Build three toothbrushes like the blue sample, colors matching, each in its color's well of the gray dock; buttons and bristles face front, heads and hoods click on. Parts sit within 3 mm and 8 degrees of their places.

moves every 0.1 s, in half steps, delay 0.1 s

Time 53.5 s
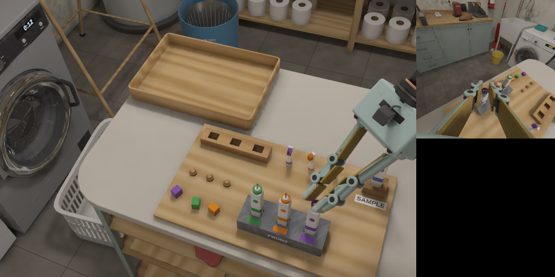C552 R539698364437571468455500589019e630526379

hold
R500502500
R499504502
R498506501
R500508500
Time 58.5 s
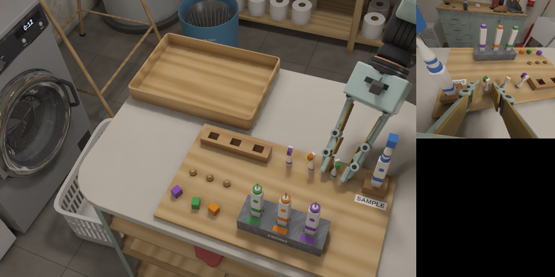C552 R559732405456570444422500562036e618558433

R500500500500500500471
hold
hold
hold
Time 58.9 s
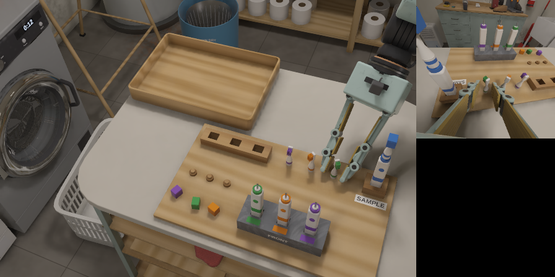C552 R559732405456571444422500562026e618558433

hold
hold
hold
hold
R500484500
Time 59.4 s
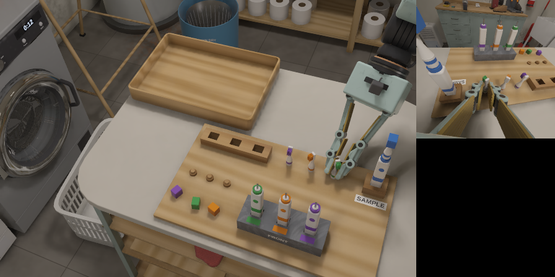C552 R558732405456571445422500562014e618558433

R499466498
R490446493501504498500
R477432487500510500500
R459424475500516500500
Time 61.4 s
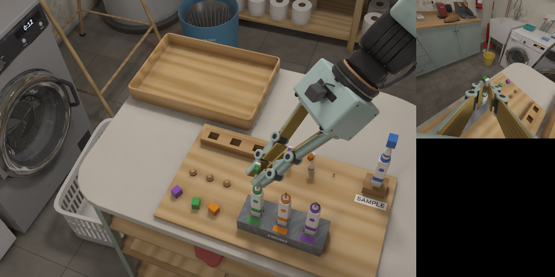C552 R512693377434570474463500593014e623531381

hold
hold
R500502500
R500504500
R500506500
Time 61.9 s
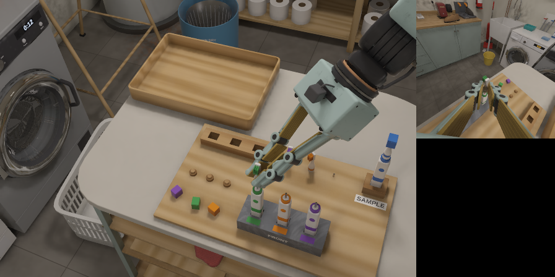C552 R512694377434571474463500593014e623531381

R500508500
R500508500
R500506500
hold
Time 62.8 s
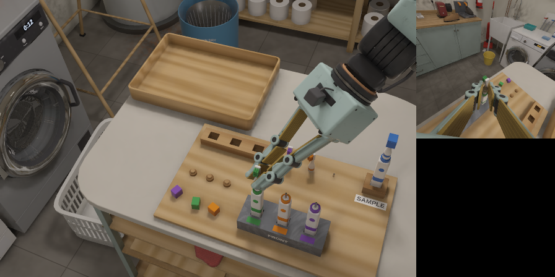C552 R512696377434571474463500593014e621532382

R500516500
R500518500
R500518500
R500522500
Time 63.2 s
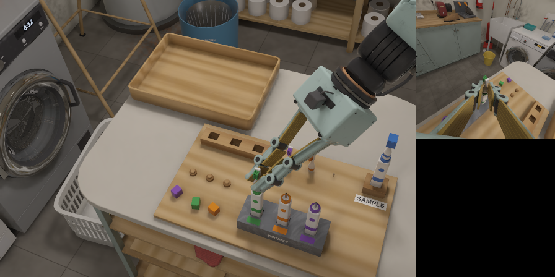C552 R512698377434570474463500593014e619534383

hold
hold
hold
R501508498
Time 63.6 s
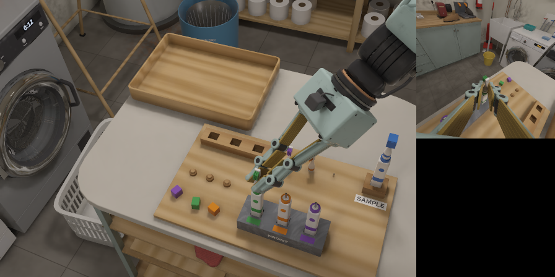C552 R512699377433570474463500593014e618534383

R501502498503500497520
hold
R500502500501500498500
hold
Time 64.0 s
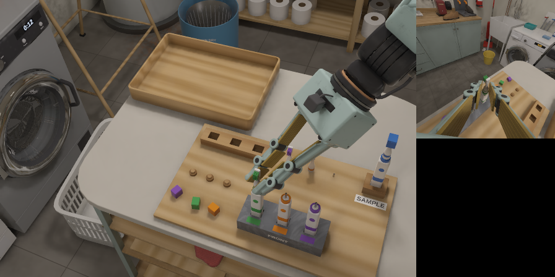C552 R512699377434571474463500593034e619534382

R500498500
hold
hold
hold
R500486500
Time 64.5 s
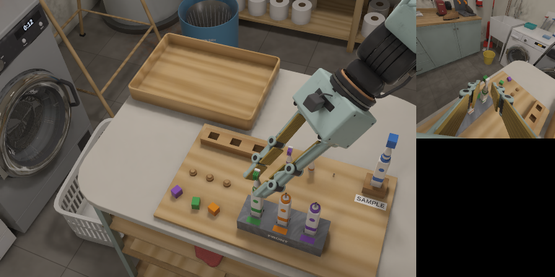C552 R512699377434571474463500593035e619534382

R500468500
R502450501
R500442500
R500440500
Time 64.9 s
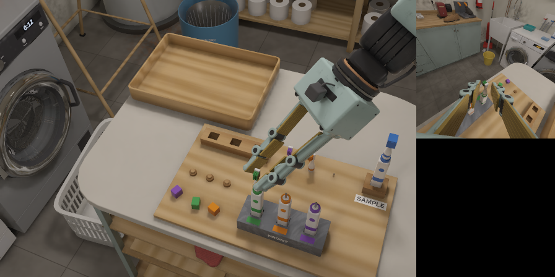C552 R512689377434571474463500593035e626528380

R500442500
R505456506
R514474515500500500493
R527496529499498502500
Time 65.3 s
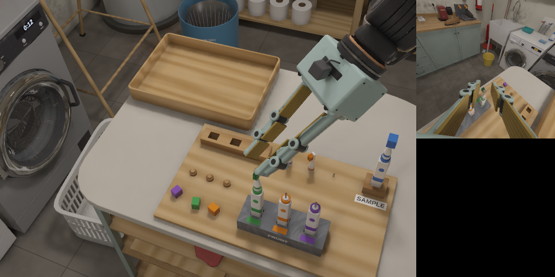C552 R513679378435571475463500593034e635523378

R542512540499496502500
R555528552498494499500
R564540559498494499500
R565550563500492500500
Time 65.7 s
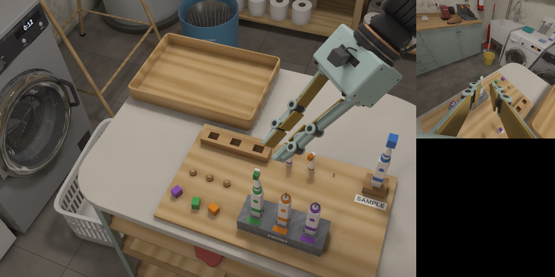C552 R525684389435570472460500592028e636524387

R563554561501492498500
R561558560501492498500
R561562556501492498500
R550566548
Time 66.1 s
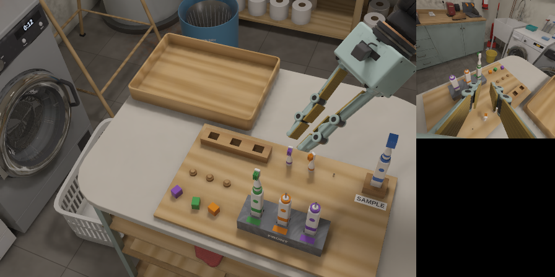C552 R539697402436570468455499589028e634530403

R539564539499496496500
R528558525501496496500
R516552517
R507538504
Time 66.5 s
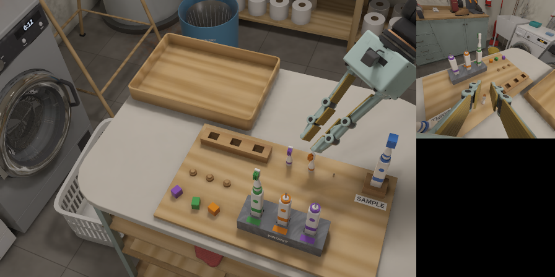C552 R545710409437570466452500588028e629538415

R501524502501500498500
R502512501
hold
hold
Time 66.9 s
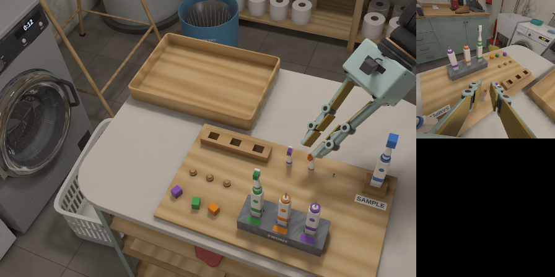C552 R546713409438571466452500588028e626541417

hold
R500508500500502500500
R500516500500506500500
R500524500500506500500
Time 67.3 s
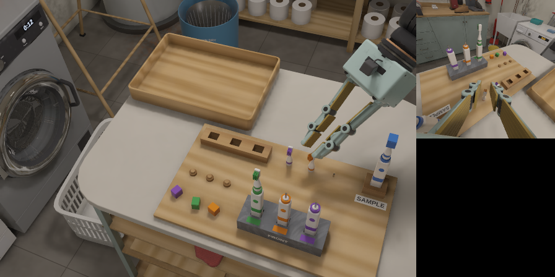C552 R546715409437571467454500589028e625542417

R500524500500504500500
R500520500
R501514498
R500506500
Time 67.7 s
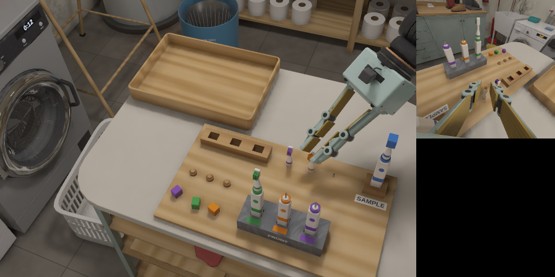C552 R546719409437571468455500590028e622545419

hold
R500500500
R500500500500500500472
hold
hold
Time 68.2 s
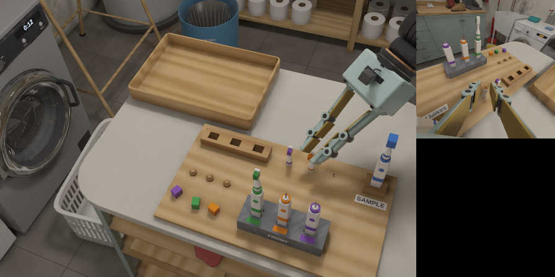C552 R545719409437571468456500590021e622545419

hold
hold
hold
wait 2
R500486500
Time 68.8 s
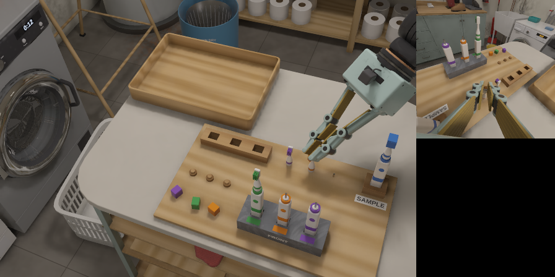C552 R545719409437571468456500590011e622545419

R501468498
R498448493502494501500
R491434483502486501500
R479424466500476500500
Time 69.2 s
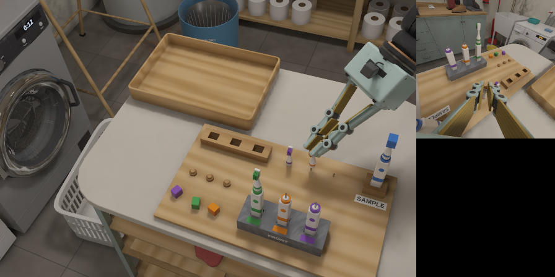C552 R545711408437571467453499588011e629538413

R471422452498468499500
R467432444498464499500
R467440442498462501500
R466446440498462501500
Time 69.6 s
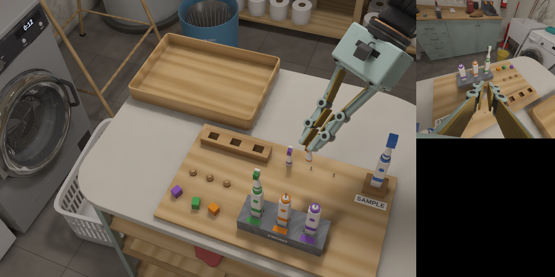C552 R539695397448572454434499575011e632531403

R465448437496462501500
R463450435496464501500
R463454435495468503500
R465460437495472503500
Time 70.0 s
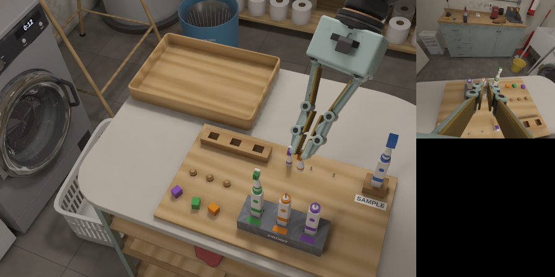C552 R531683384463572442416500554011e628531396

R467470444497478503500
R474486455497486503500
R481500465497492503500
R491512483
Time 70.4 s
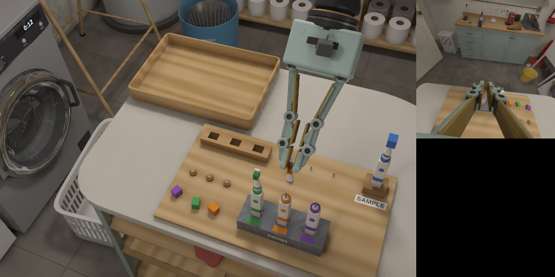C552 R525678372472572437409500541011e624533392

R495516494498498501500
R500512500
R500504500
hold
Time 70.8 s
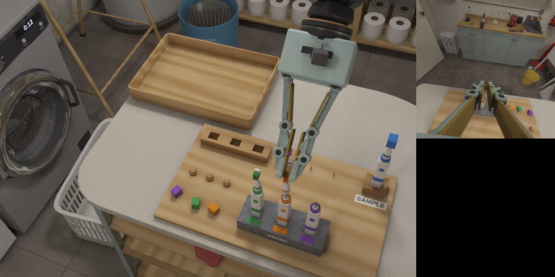C552 R524681371472571435408500539011e622535393

hold
R500502500
R500504500
R500506500
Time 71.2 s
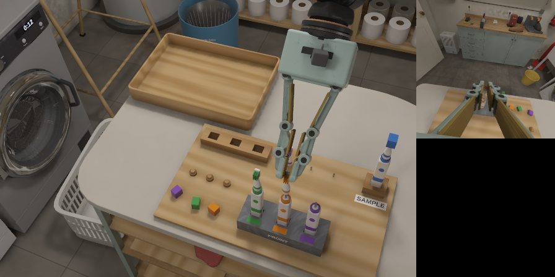C552 R524681371472571435408500540011e621535393

R500508500
R500508500
R500508500
hold
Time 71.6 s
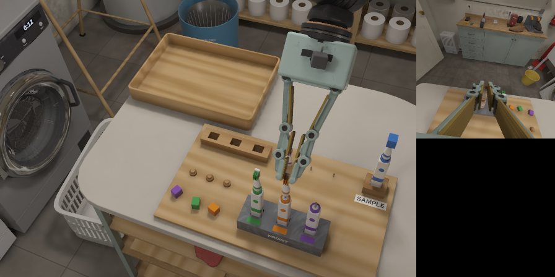C552 R524683371472571435408500540011e621536393

hold
hold
R500506500
R500512500
